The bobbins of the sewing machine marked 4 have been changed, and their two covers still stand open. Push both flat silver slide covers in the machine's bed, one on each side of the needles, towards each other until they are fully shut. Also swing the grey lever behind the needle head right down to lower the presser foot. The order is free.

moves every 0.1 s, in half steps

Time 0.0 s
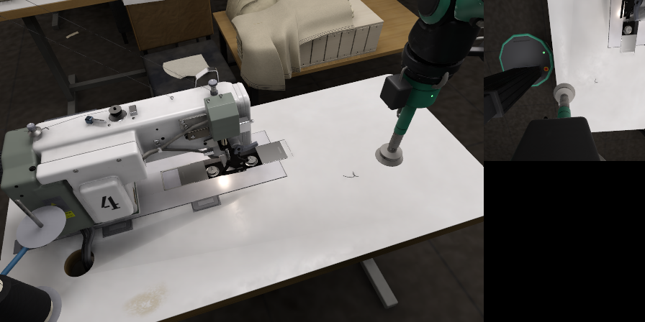C551 R556617346500600500470499595040e566511276

R498500499
R487506504507500502500
R468518511518500503500
R451530518528500504500
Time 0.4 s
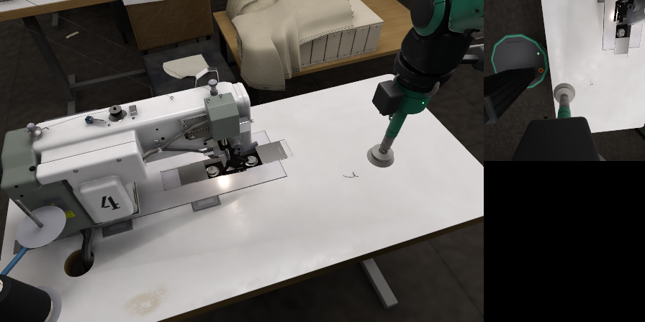C551 R552619348498600509470491595040e565510275

R439536526535500506500
R436538529536500510500
R434538532537498514500
R437538533538498516500
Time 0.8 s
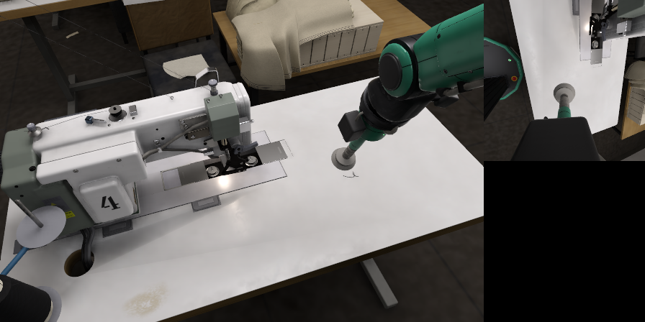C551 R539627354490594534471465589040e562511273

R437538535538500516500
R436538537537500518500
R436538537535498519500
R439536541537498518500
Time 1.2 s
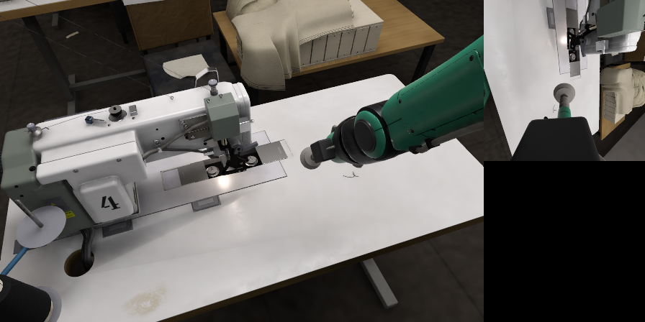C551 R526635362479580556477441577040e558515279

R440534545537498518500
R444534550538498516500
R447532553539500512500
R454530555540504507500
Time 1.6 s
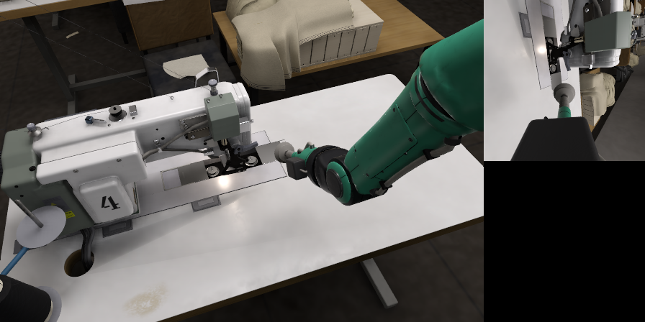C551 R515642371472563572483423561040e549527290

R461524557539504505500
R471520552534504503500
R479514544526502503500
R488506529518502503500
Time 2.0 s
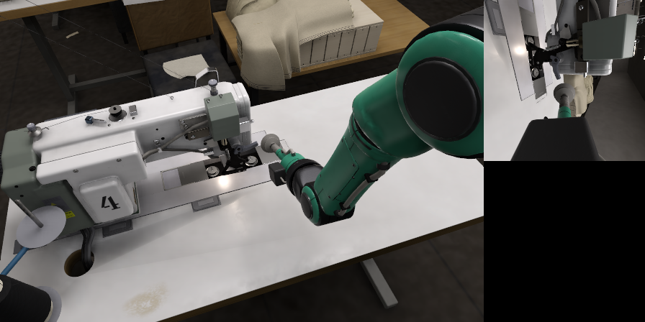C551 R508646383472543586487410541040e541541299

hold
hold
hold
hold
R489500526
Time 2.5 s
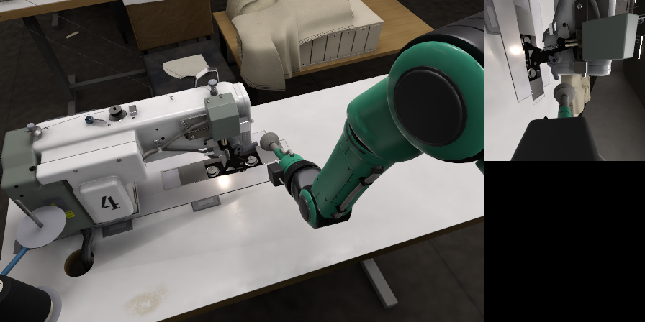C551 R508646383472541587488409539040e540544300

R479500548
R478502546
R483504528
R484512511
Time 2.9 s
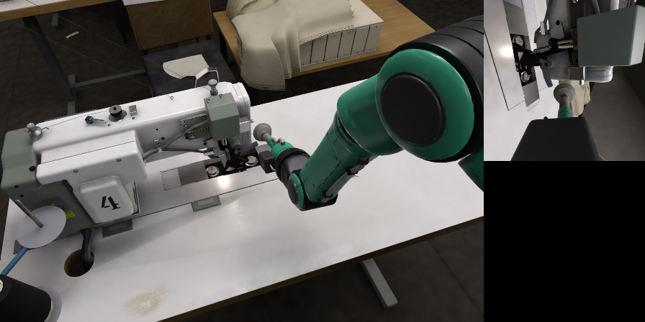C551 R504647391472541587488409539040e539547303

R485516500
R488524495
R491526496
R496532493
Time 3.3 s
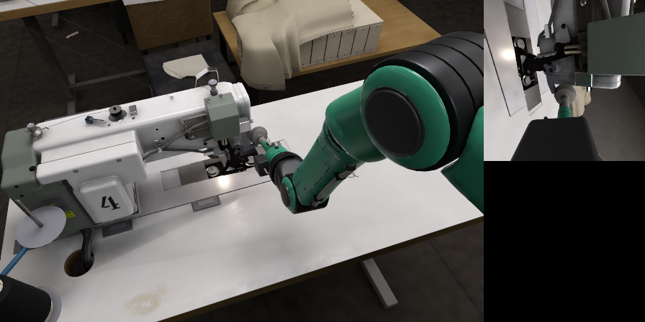C551 R502651392472540587488408539040e537551304

R497536490
R498536492
R496532493
R496530493
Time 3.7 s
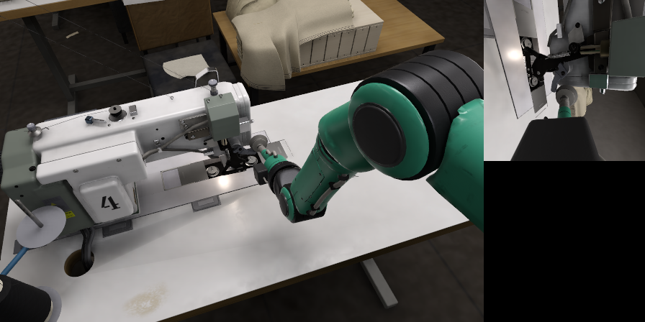C551 R501657392472540587488408539040e536556305

R495530491
R493526490
R491518490
R490512493
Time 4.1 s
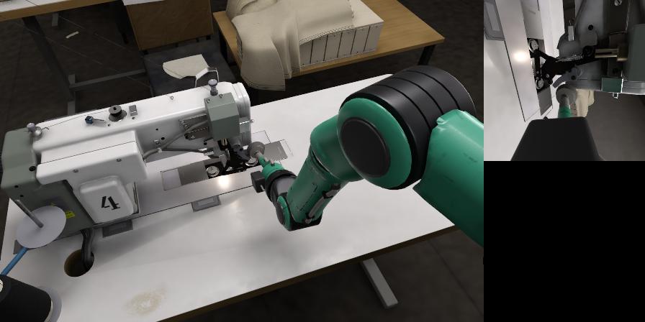C551 R500662390472541587488409539040e534560306

R493506496
R494504495
hold
hold
R510498499
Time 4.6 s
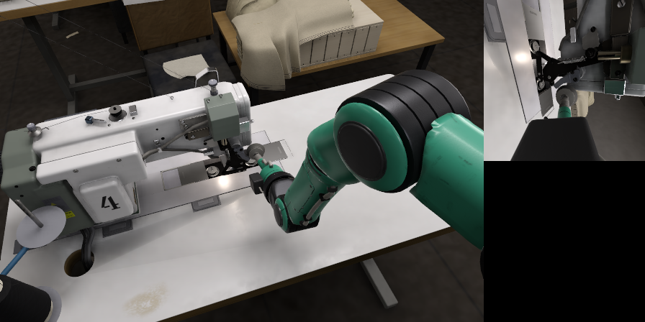C551 R499663390473540587488409539040e533561306

R524496505
R542504521
R550522535
R553542551
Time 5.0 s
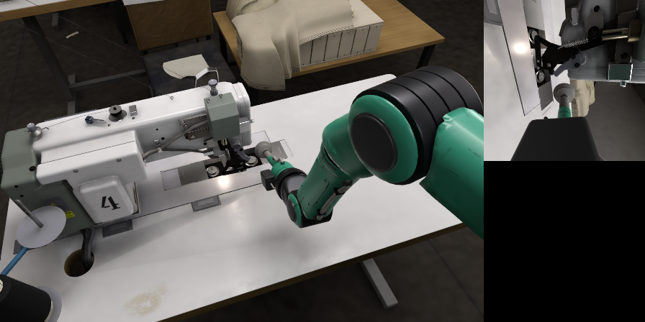C551 R506665394472541587488409539040e538563309

R548554565
R541560563
R532558553
R516546535
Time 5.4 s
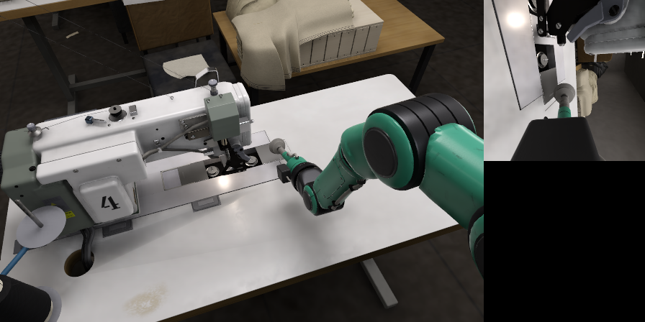C551 R515677407472541587488409539040e546577316

R503534518
R495524504
R493516498
R481510491
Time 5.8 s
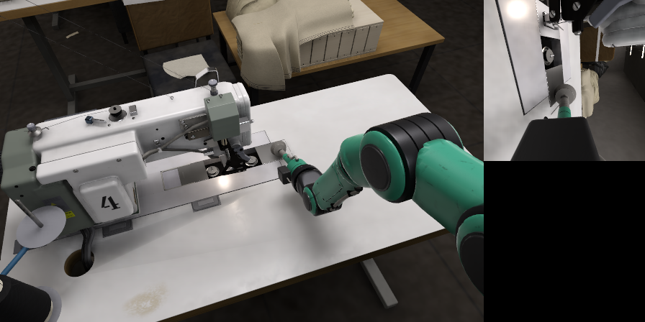C551 R515683410472540587488408538040e546584317

R466508485
R458504483
R458504483
R456504484
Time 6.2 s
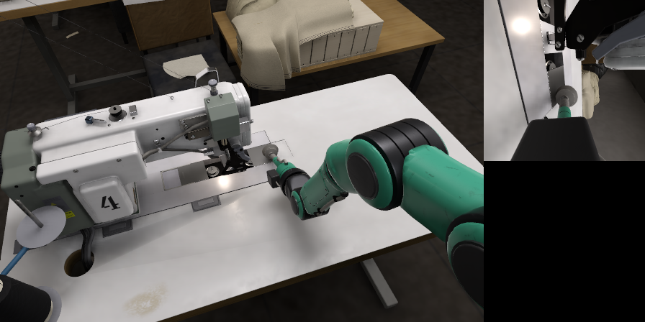C551 R508683408472540587488409539040e541585315

R458504483
R466504485
R476504488
R487504491
